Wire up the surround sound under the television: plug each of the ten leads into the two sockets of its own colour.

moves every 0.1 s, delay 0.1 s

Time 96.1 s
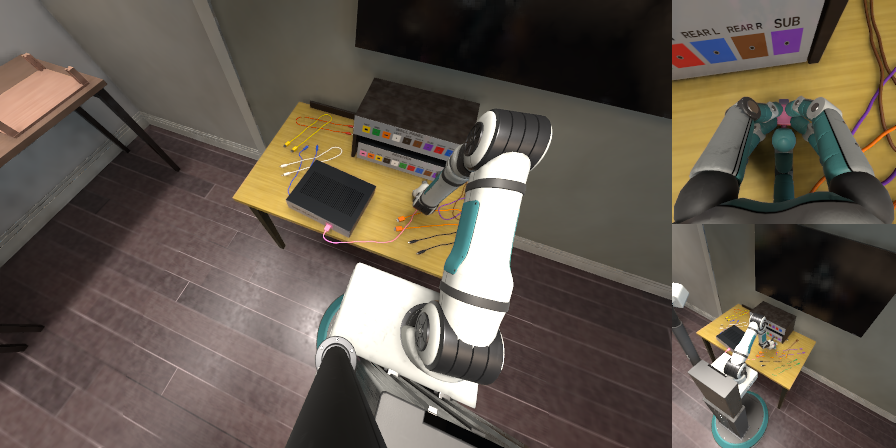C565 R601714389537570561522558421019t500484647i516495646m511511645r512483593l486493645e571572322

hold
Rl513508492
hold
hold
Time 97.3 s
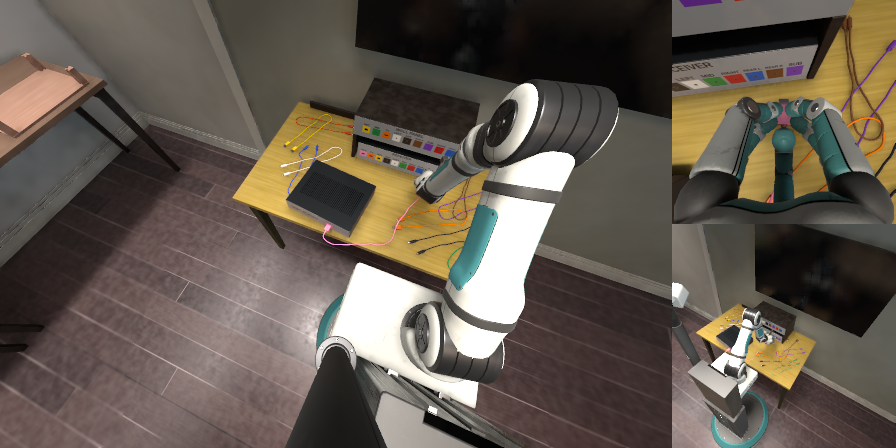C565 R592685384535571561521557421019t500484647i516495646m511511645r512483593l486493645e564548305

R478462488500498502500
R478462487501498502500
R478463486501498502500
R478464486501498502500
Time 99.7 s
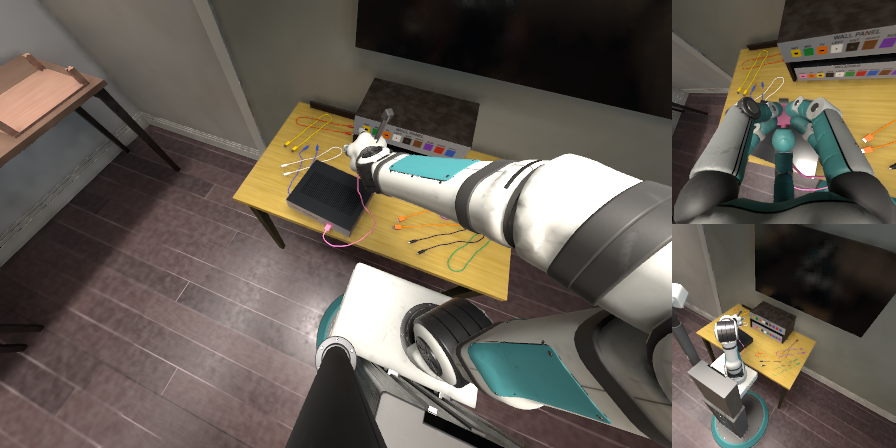C565 R515622369497559580525578443019t500484647i516495646m511511645r512483593l486493645e554524245

R468489500502496502500
R468489501502497502500
R468489501502497502500
R468489501502496502500
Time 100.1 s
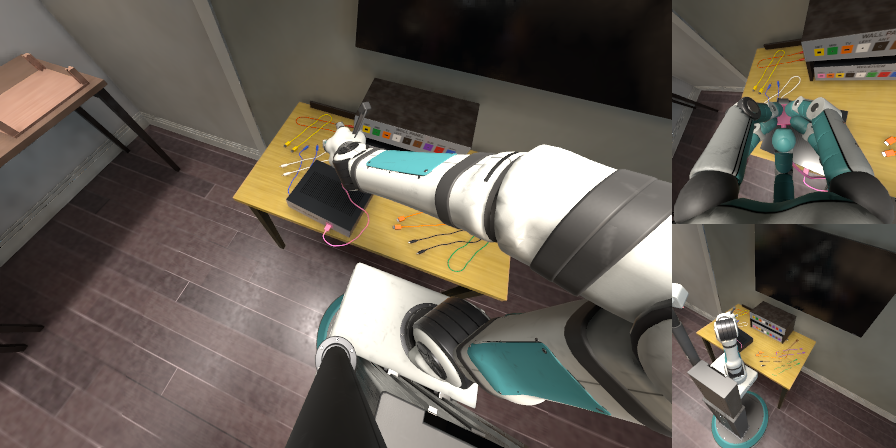C565 R500617370492557582526580446019t500484647i516495646m511511645r512483593l486493645e552524248

R469490501501497502500
R469491501501497502500
R467492502501497502500
R469494503501497502500
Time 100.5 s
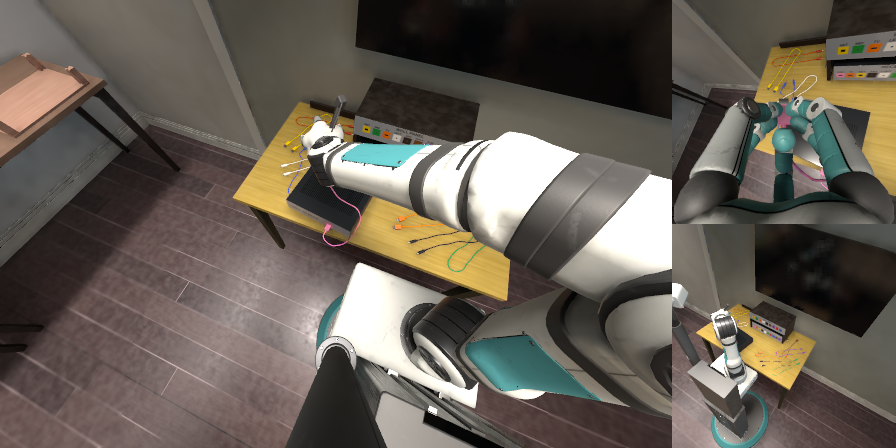C565 R486614370487555582526582449019t500484647i516495646m511511645r512483593l486493645e549525252

R482496503
R495498501
hold
hold
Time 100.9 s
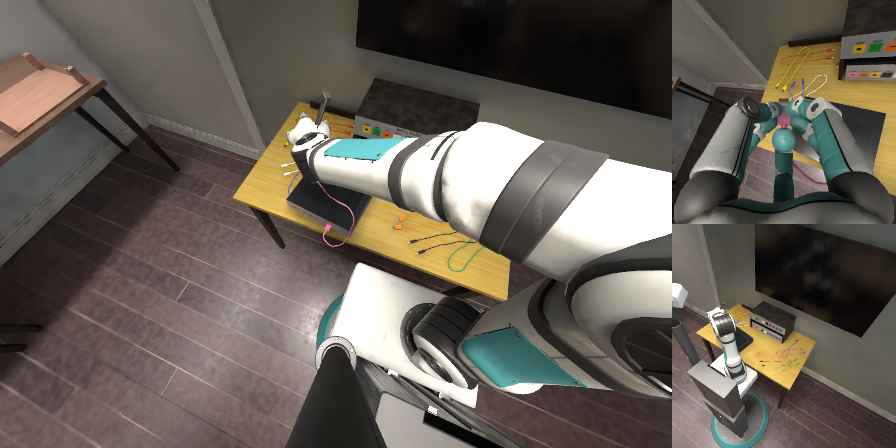C565 R481613371485555582526582450019t500484647i516495646m511511645r512483593l486493645e547525254

hold
hold
R502500499
hold
R502499500
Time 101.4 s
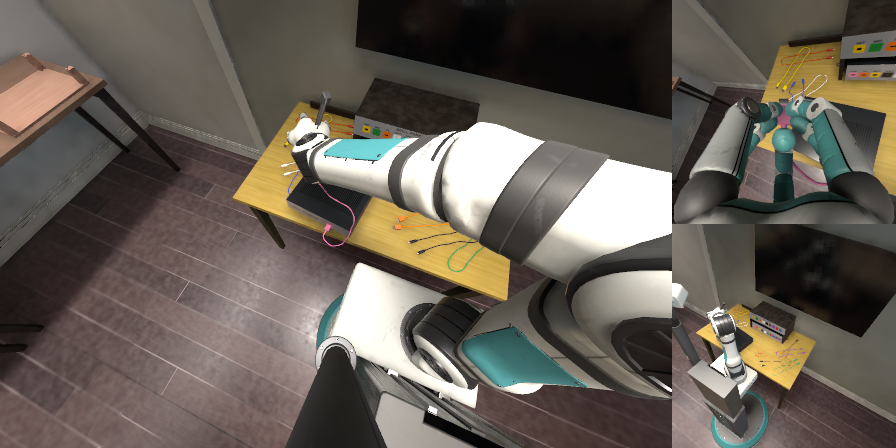C565 R481613371485555582526582450019t500484647i516495646m511511645r512483593l486493645e547525254

hold
hold
R501499499
R499500500
R489503506500500499500
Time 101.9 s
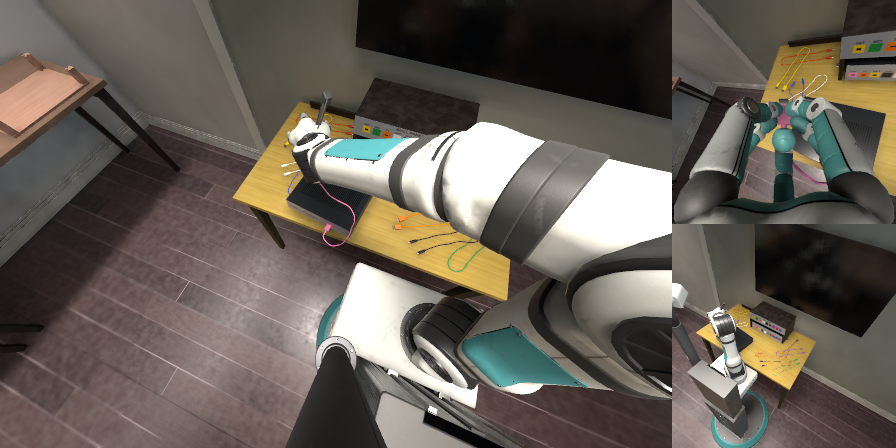C565 R481613371485555582526582450019t500484647i516495646m511511645r512483593l486493645e547525254

R481508513
R484515519499502498500
R495520523498503497500
R505522523498503497500
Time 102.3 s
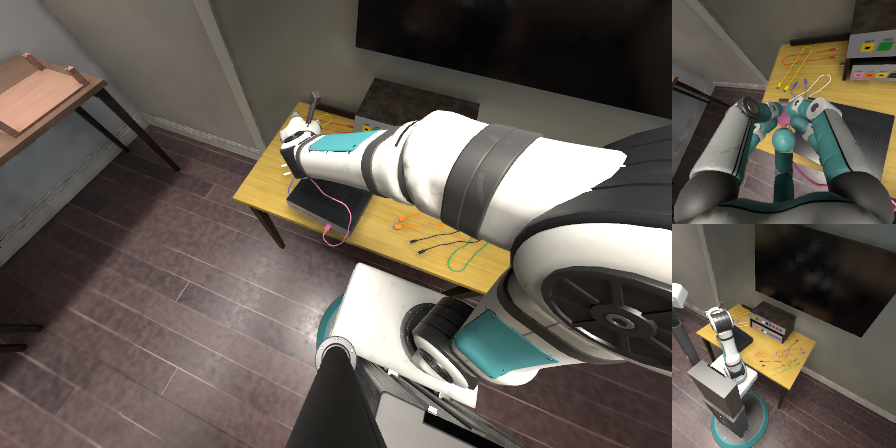C565 R475618378488556582527581448019t500484647i516495646m511511645r512483593l486493645e538528264

R510522521498503497500
R513522520498503497500
R515523519498503497500
R516523518498503497500
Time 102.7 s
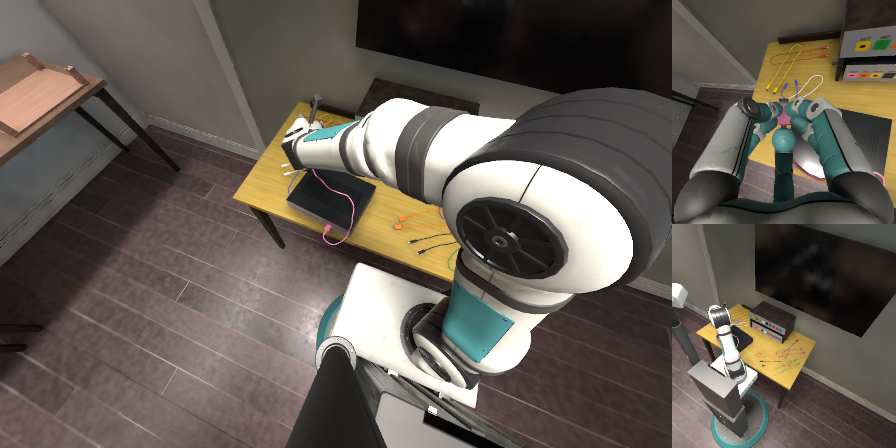C565 R479629388495560580529578444019t500484647i516495646m511511645r512483593l486493645e533532274

R517523517498503497500
R518522517498502497500
R519522516498502497500
R520522515498503498500
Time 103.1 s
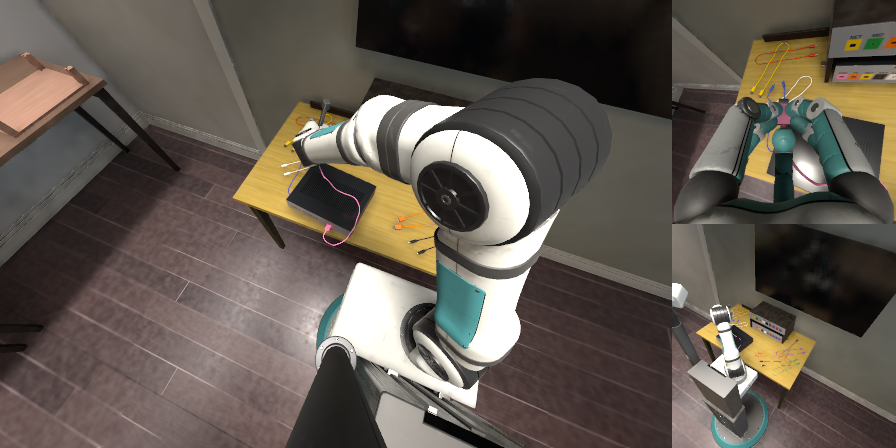C565 R487640396501563578530574440019t500484647i516495646m511511645r512483593l486493645e530536282

R520523514498503498500
R520523514498503497500
R519523514498502497500
R519523514498502497500
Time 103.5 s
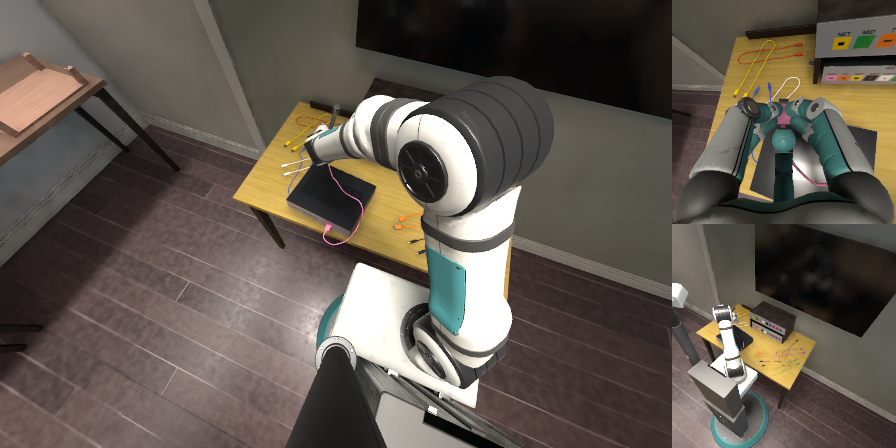C565 R495650403507565576530571436019t500484647i516495646m511511645r512483593l486493645e529541291

R519523514498502498500
R519523513499502498500
R519523513499502497500
R518524514498502497500
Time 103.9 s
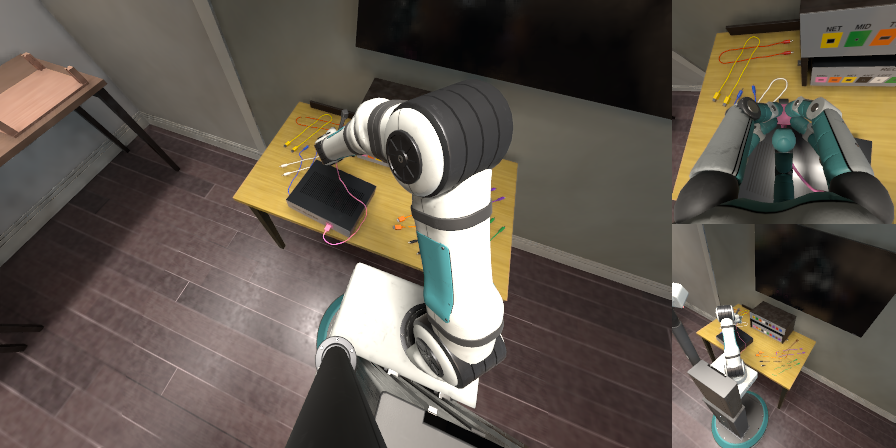C565 R503661409511567574531568434019t500484647i516495646m511511645r512483593l486493645e528548299

R518524514498502498500
R519523514499502498500
R519523513499502498500
R518524513499501497500
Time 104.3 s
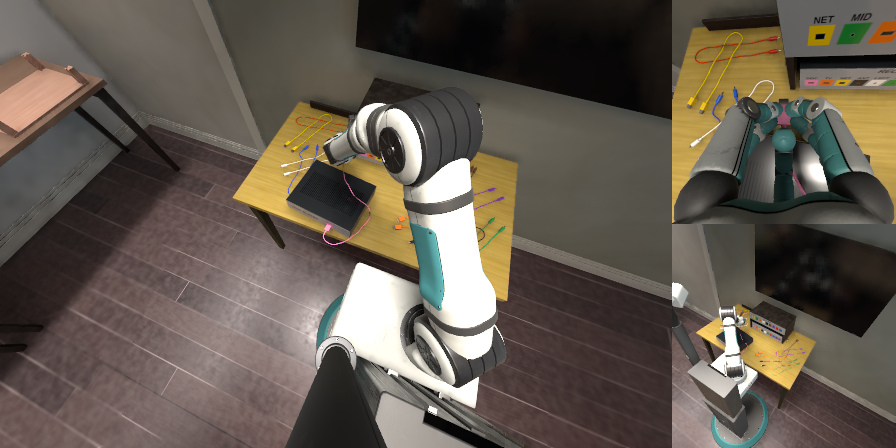C565 R511672416516568571531565431019t500484647i516495646m511511645r512483593l486493645e529555308

R518525512499501497500
R518526510499502498500
R516527509499502497500
R514528508499502497500
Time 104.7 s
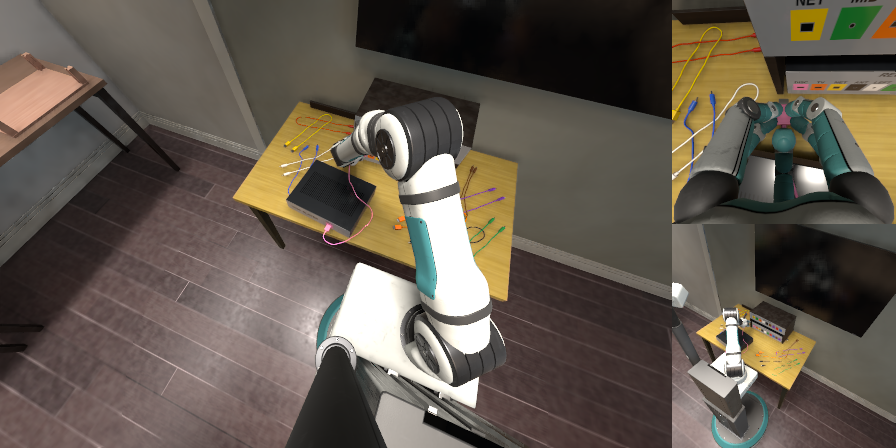C565 R519684421520569569532562428019t500484647i516495646m511511645r512483593l486493645e529565316

R513529507499502497500
R512529508499502497500
R511528509499501497500
R509523510
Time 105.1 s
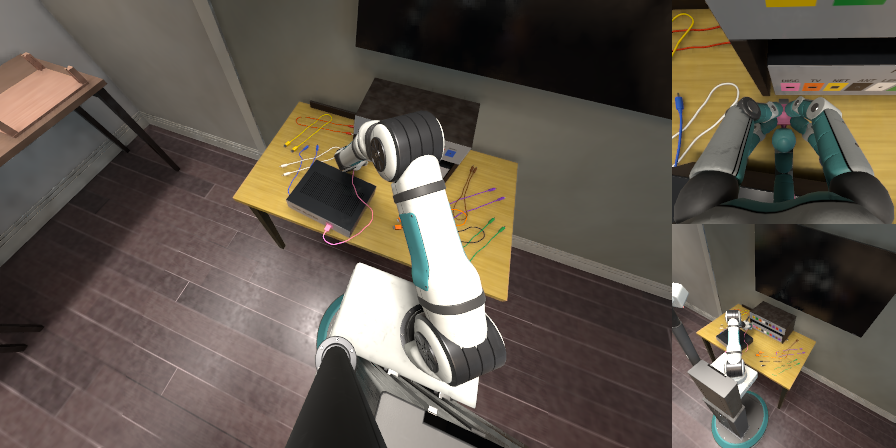C565 R524697425526570567533559426019t500484647i516495646m511511645r512483593l486493645e529576322

R507517509
R503508505500501500500
hold
hold
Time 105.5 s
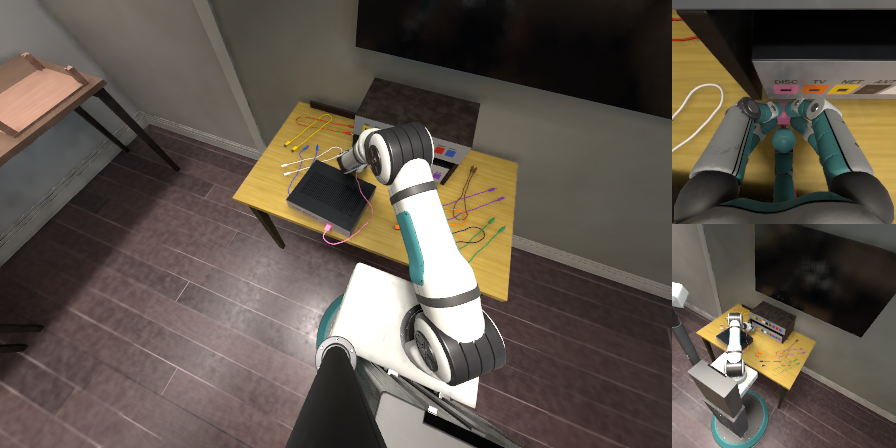C565 R527704429527570566533558425019t500484647i516495646m511511645r512483593l486493645e529582324

hold
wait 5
R500498498
hold
hold
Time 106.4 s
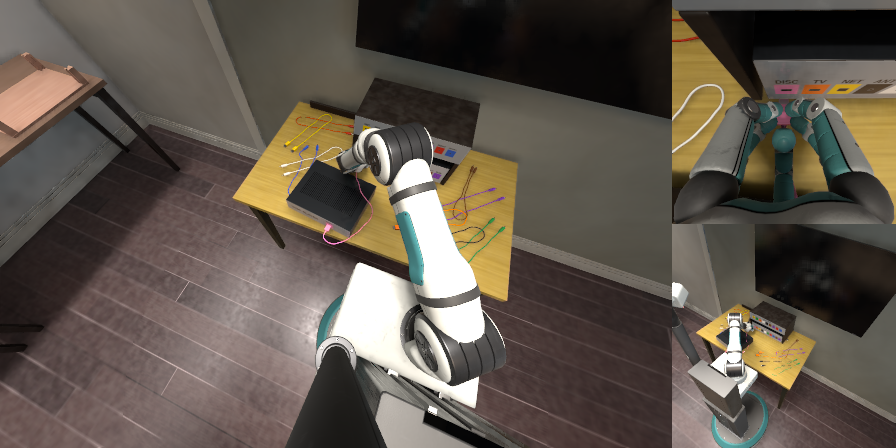C565 R527704429527570566533558426019t500484647i516495646m511511645r512483593l486493645e529582324

hold
R505499502501497501500
R508499504501495501500
R508499504
R504499503500499501500
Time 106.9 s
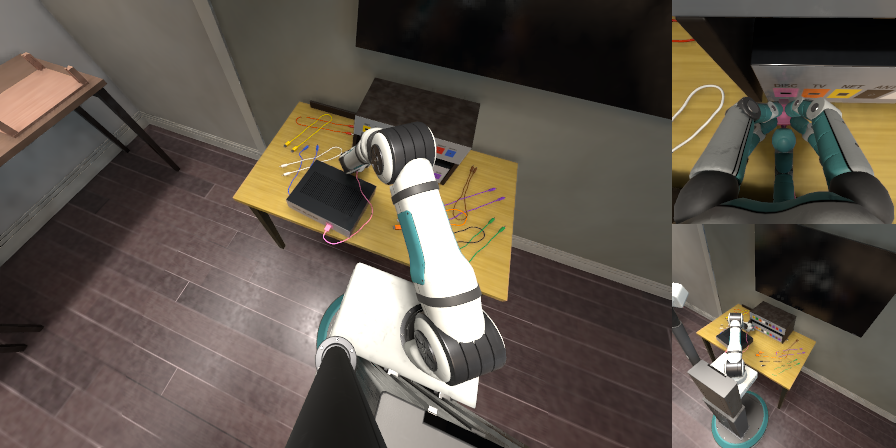C565 R528704430524569568536559427019t500484647i516495646m511511645r512483593l486493645e532581325

R502499503
R502498503
R502498502
hold
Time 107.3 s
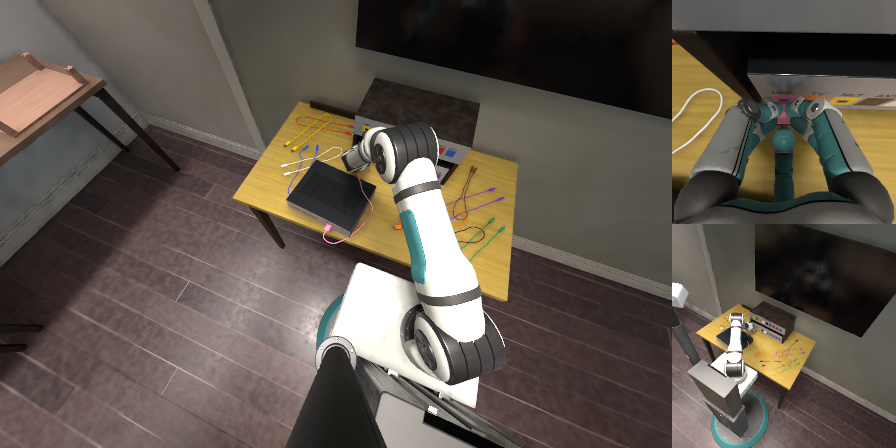C565 R529704432523570568535559427019t500484647i516495646m511511645r512483593l486493645e532582325

hold
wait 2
R502499502
R503499505
R504499506
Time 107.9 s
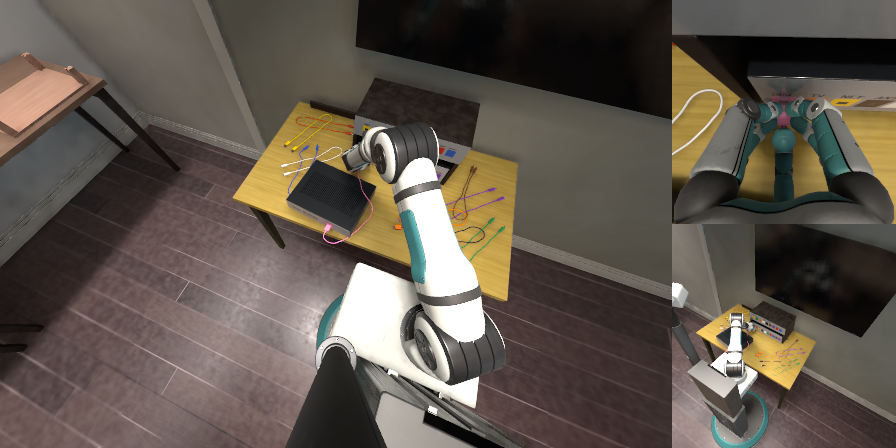C565 R529704433523570568536559427019t500484647i516495646m510511645r512483593l486494645e533583326

R504498506
R503498506
R502499504
R501500499
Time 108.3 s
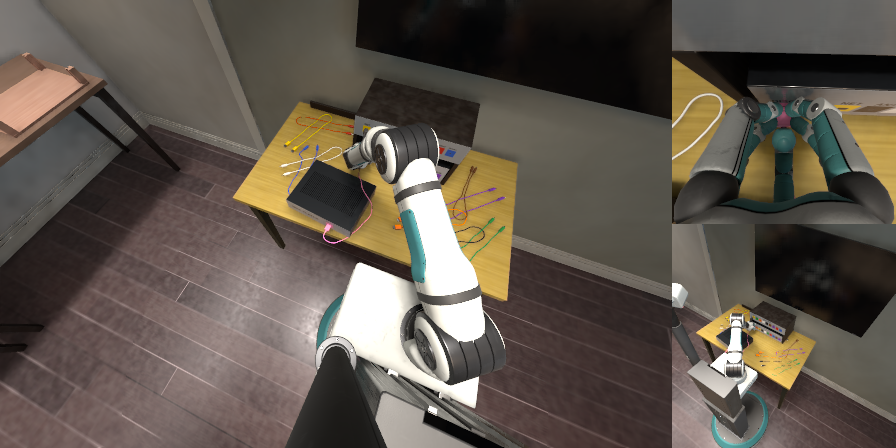C565 R530704434523570568535559427019t500484647i515495646m509512645r512483593l485495645e533583326

R500500496i501500501
hold
Rm489490492l513508491
hold
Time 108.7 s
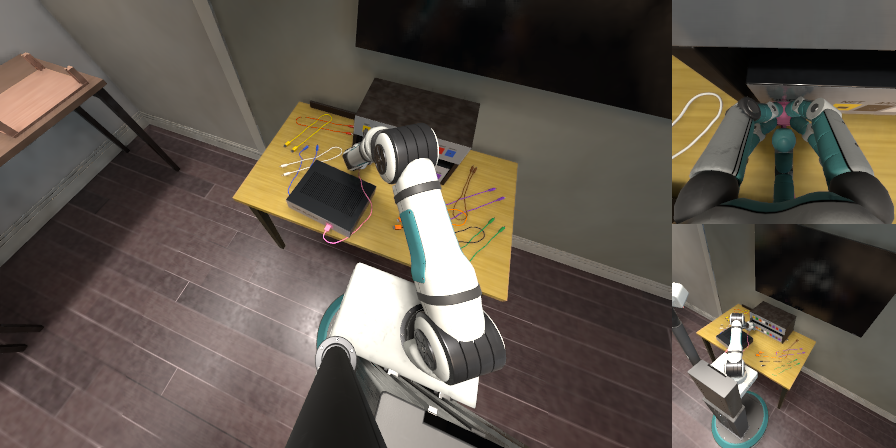C565 R530704433523570568535559427019t500484647i516495647m510511645r512483593l486493645e533583326

Ri499500500
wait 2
Rt500494500i506498500m505506500l493498500
hold
Rm505507500l492498500
Rt500497500i505498500m504506500l495498500
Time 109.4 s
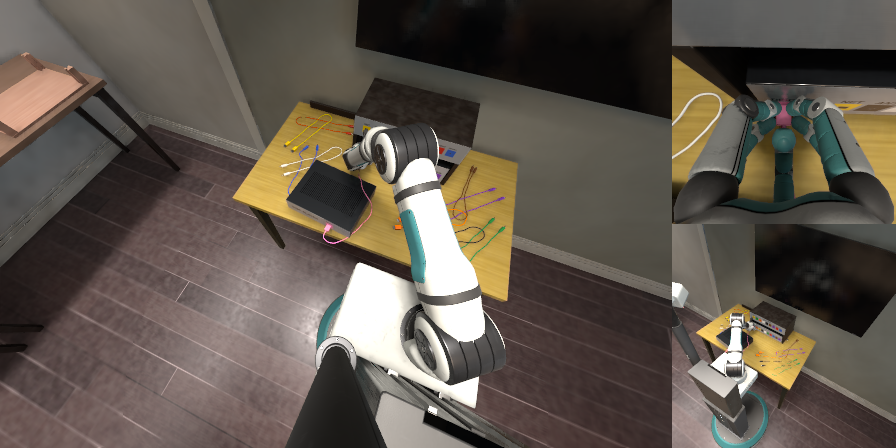C565 R530704433523570568535559427025t500479647i519494646m513515645r512483593l481492645e533583326

Ri506498500m501501500l501500500
Rt500499500i507497500m499499500
Ri507497501l503501500
Ri507497503l502501500
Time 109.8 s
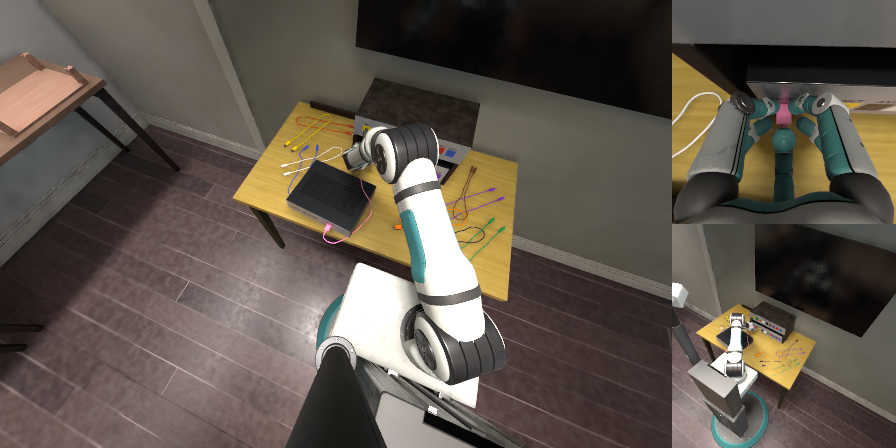C565 R530704433523570568535559427028t500478646i522493645m515517645r512483593l480491645e533583326

Ri504497503m499499500
Ri500498503
Ri497499502
Ri495499501
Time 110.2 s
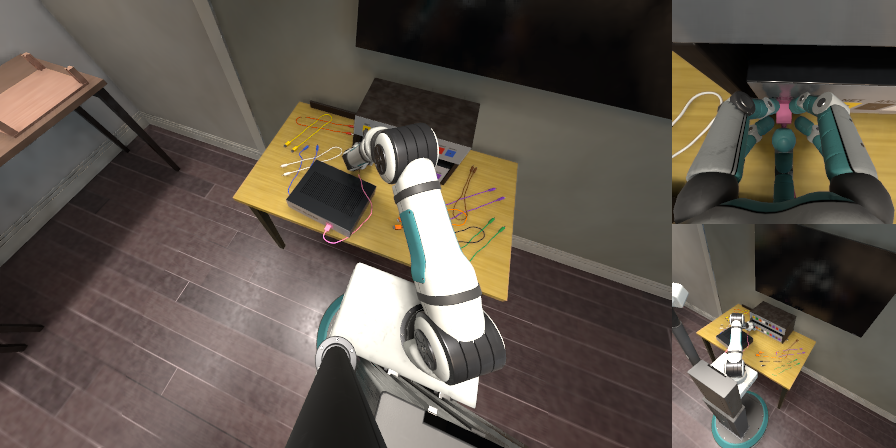C565 R530704433523570568535559428027t500478647i521494647m514516645r512483593l481492645e533583326

R500500499i497498501
R498502495500502499500i499497501
R497504491500503498500i503498500
R498502492500502499500i503500499m499500501l500501501
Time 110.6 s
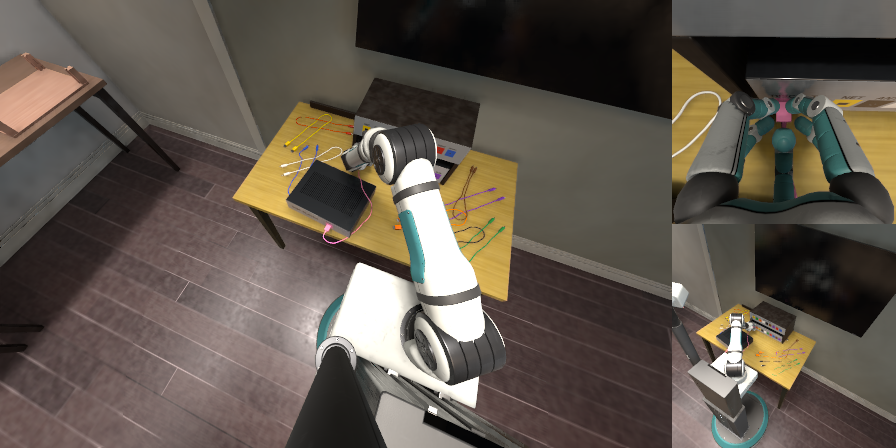C565 R529705432526569567535558427027t500478646i519491648m514516645r512483593l481492645e531583326

R499500496500501500500i503502499
Rl500501501
Rm499500501l500501501
Rm494494500l507503500
